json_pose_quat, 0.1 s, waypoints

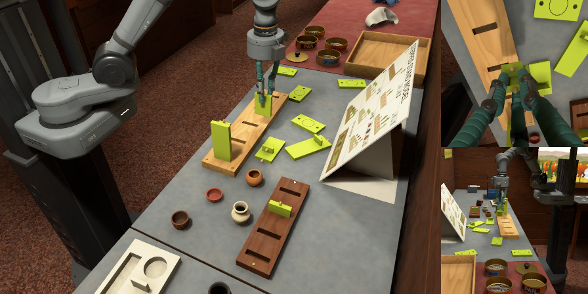R 489 368 141, 0 -1 -100, 88 47 0, 19. Base. Camera 820 -439 684, -40 65 -65, 87 48 -7
{"arm": {"position": [0.489, 0.368, 0.141], "rotation": [0.003, 0.516, 0.856, -0.003], "gripper": 0.019}, "base": [0.000, 0.000, 0.000]}

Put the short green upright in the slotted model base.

{"arm": {"position": [0.456, 0.445, 0.132], "rotation": [0.002, 0.500, 0.866, 0.003], "gripper": 0.013}}
